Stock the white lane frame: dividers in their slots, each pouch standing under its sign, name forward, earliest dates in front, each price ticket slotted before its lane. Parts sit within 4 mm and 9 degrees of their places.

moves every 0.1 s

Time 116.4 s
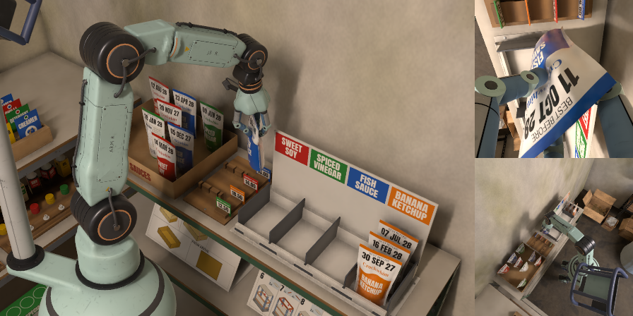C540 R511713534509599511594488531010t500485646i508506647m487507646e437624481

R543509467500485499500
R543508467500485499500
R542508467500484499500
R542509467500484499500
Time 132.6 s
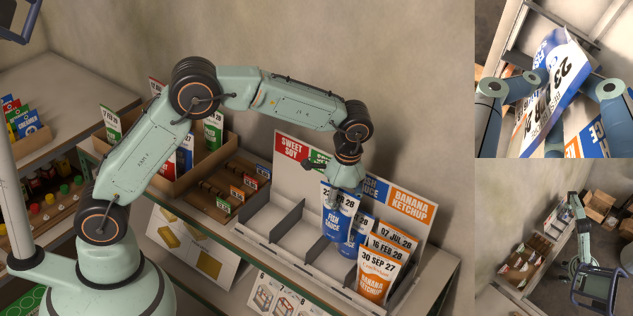C540 R561728479500600503562498578009t500486647i510507647m491506647e478641474

R515539489
R505541496
R500532500
R499521501
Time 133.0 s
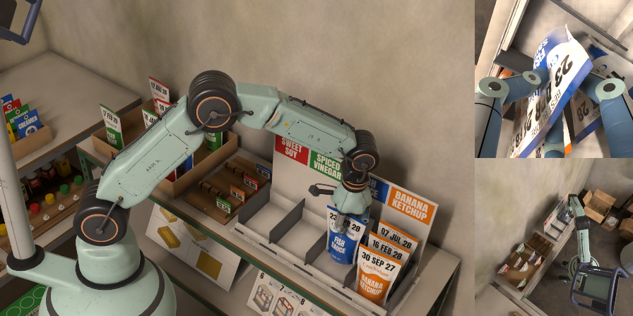C540 R565745476500600503562498578009t500486647i511507647m491506647e485648473

R499510500
hold
R500499500
hold
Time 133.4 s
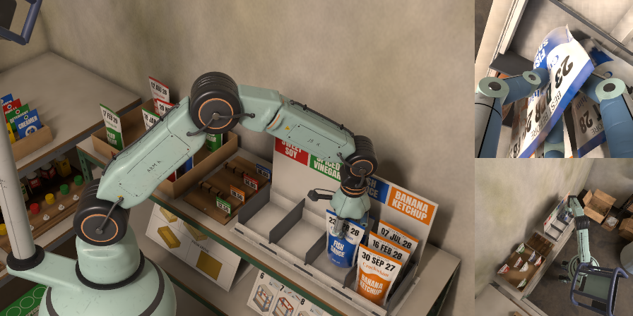C540 R565747476500600503562498578009t500486647i511507647m491506647e486648473

hold
hold
hold
hold
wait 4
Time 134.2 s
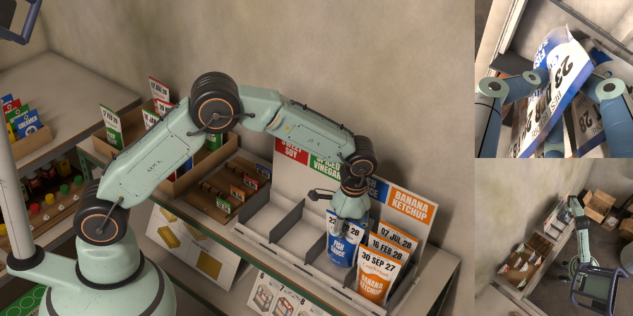C540 R565747476500600503562498578009t500486647i511507647m491506647e486648473

R500501502500501500500
R501502503500502500500
R501504503
R501506502500501500500
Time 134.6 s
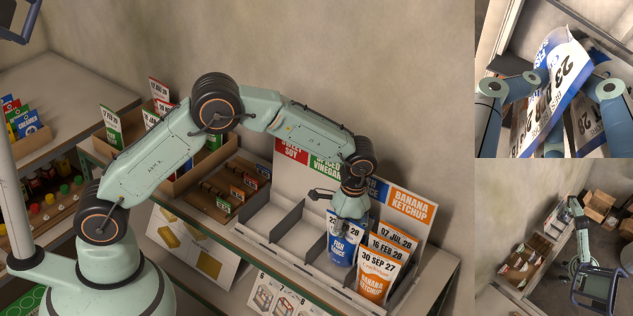C540 R565749477501600503564498577009t500486647i511507647m491506647e486649474

R501507501
R500508501
R500507500
R500505500
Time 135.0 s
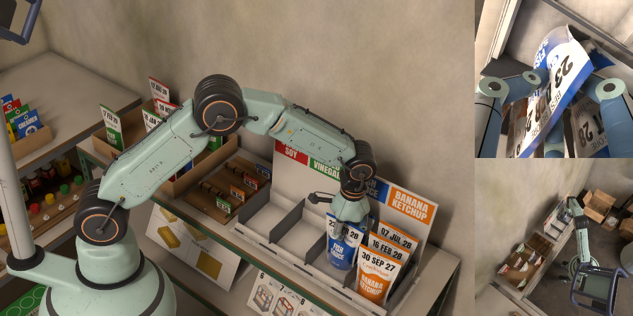C540 R565752477500600503564498577009t500486647i511507647m491506647e488650474

hold
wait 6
R500500500m507495496
Rt500499498i500500498m500499498
Rt500485500i514507500m486507500
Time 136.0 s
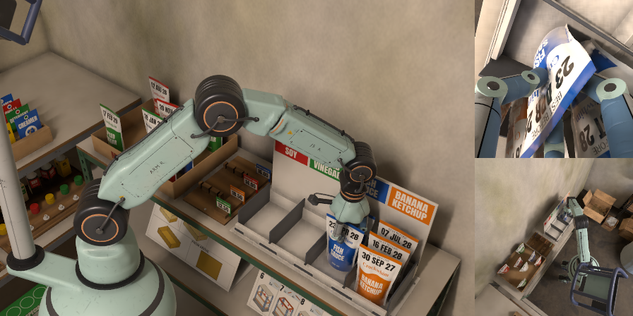C540 R565753477501600503564498577013t500483647i511508646m489507647e488651474

Rt500478500i523512500m476513500
Rt500478499i523512500m476513500
Rt500487499i514508500m485508500
hold
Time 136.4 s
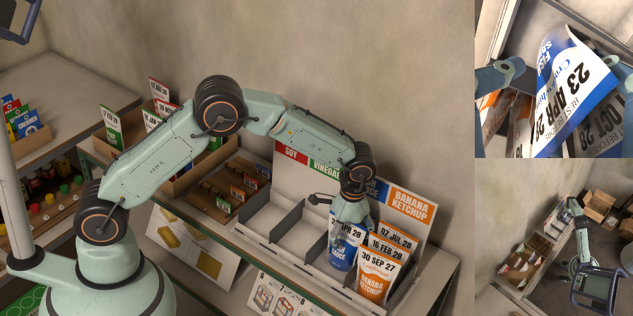C540 R565753477501600503564498577063t500460646i534520646m466520647e488651474

Rt500499500
R499499500
R500492500
R500483500
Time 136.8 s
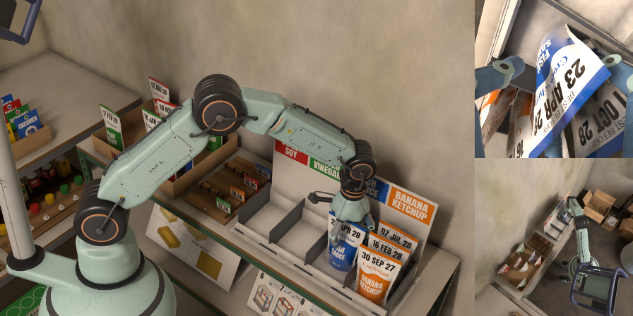C540 R565750477501600503564498577064t500460646i535520646m465520647e487650474

R500472500
R499464501
R494466505
R487474511
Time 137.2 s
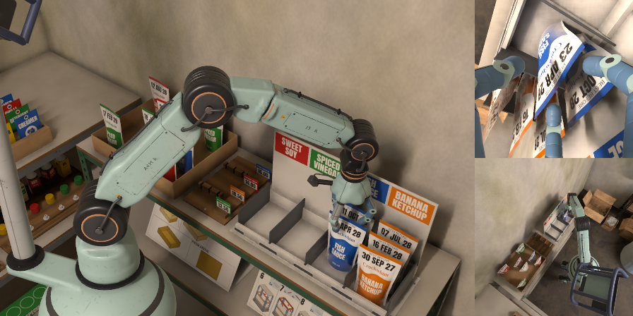C540 R563736479501600503564497577064t500460646i535520646m465520647e482645474

R476483521
R466491530
R461496534500499500500
R458499536
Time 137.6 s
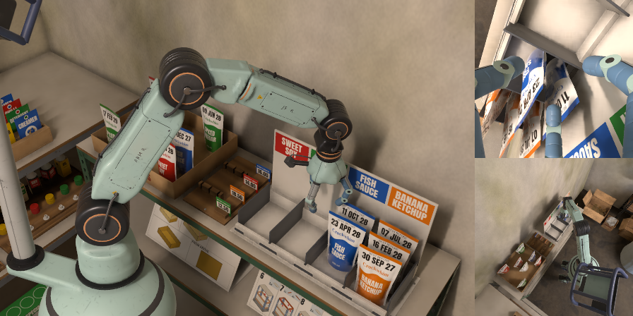C540 R549733492501600502564497577064t500460646i535520646m465520647e471637479

R458501536
R458501536500499501500
R458500536501498501500
R458500536501498500500
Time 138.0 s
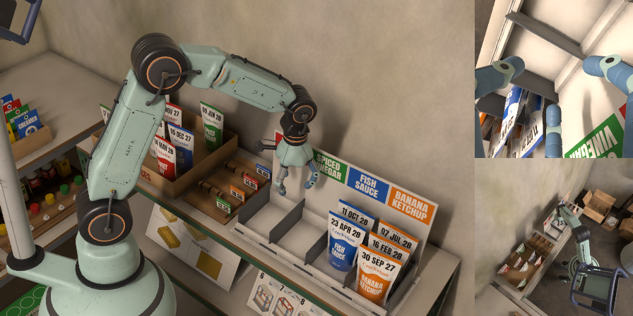C540 R530733508501600503562497578064t500460646i535520646m465520647e458631483

R458500536
R458500536500499501500
R458501536500498501500
R459501536
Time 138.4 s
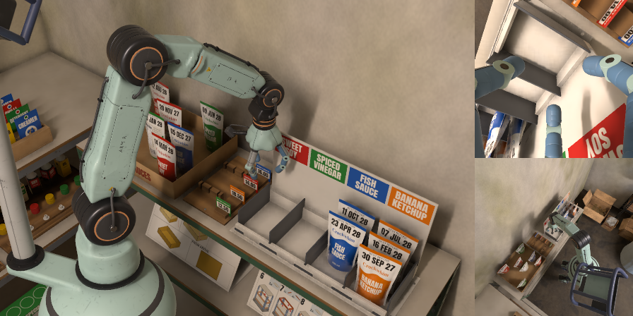C540 R512734524502600502561497580064t500460646i535520646m465520647e447628485

R458500536501498501500
R459500536
R459501536500499501500
R459500536500498500500
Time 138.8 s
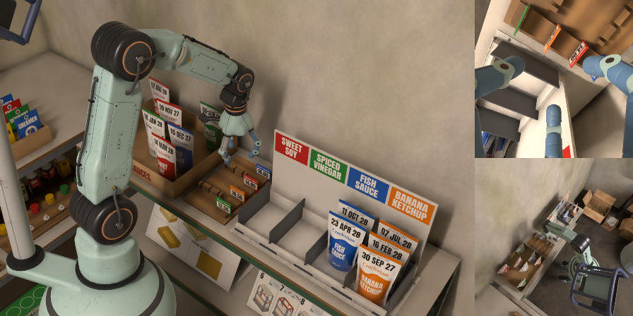C540 R494734540501600502559497581064t500460646i535520646m465520647e440626487

R458500536
R458501536501499501500
R459501536501499501500
R459501537501498501500
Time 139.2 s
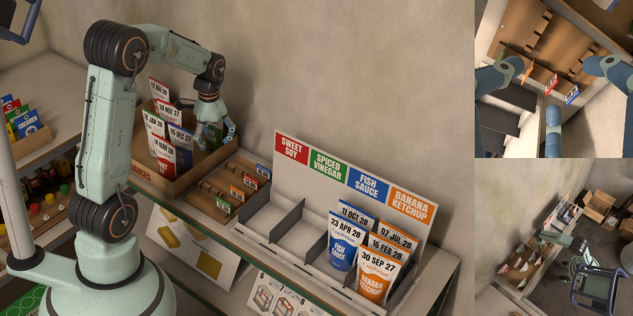C540 R476734556502600503557497582064t500460646i535520646m465520647e436627491

R459501537
R459501535500499501500
R462500532
R467500529
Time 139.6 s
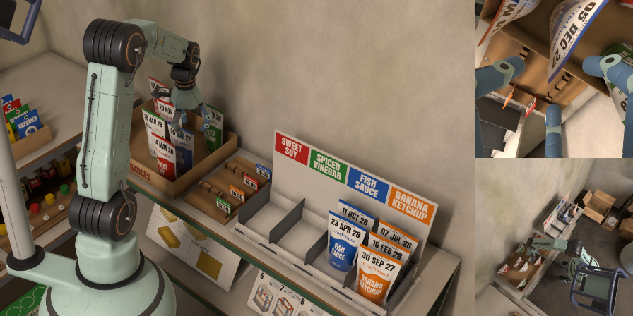C540 R458734571501600502556497583064t500460646i535520646m465520647e433629498

R477500521
R486501512
R494500505
hold
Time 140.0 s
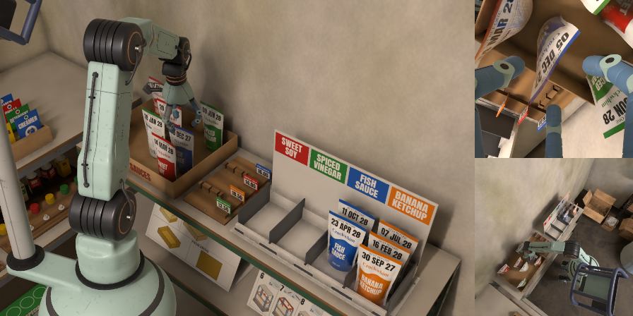C540 R453734576501600503556497583064t500460646i535520646m465520647e432630501

hold
R500505500t500505500i496498500m505497500
R500512500
R501521500i496498500
